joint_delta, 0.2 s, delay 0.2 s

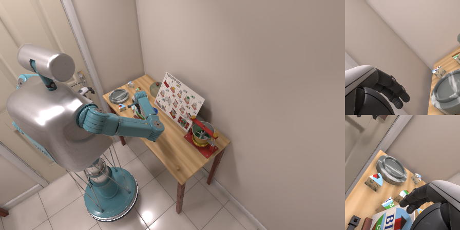R joints 48 35 -66 101 54 -54 1, 447 -69 177, 1 2 -100, 55 84 2, 88, tips 15 -5 124, 24 98 125, 6 98 125. L joints -32 15 7 126 -6 -29 25, 361 329 160, 48 7 -88, -87 -13 -48, 41, tips 15 -19 125, 24 -75 125, 7 -75 126. Torso joints 452. Base. Camera -248 -805 1211, 56 35 -75, 53 -85 0

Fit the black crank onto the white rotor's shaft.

R467428443349575602295500t500501500i500500500m500500500 L500500500500500500500499t500500500i500500500 B500500500
